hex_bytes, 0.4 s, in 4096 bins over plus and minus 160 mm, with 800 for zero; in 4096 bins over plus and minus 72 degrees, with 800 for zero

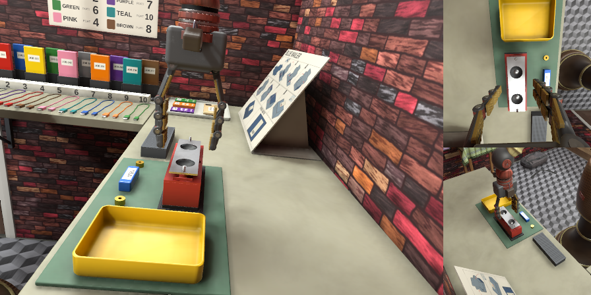R -38 175 507, -1 100 0, -100 -1 -4, 76. Camera 286, 4 35 94, 99 -12 0

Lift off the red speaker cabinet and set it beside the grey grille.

7F97FB85D7FC80180F6BD
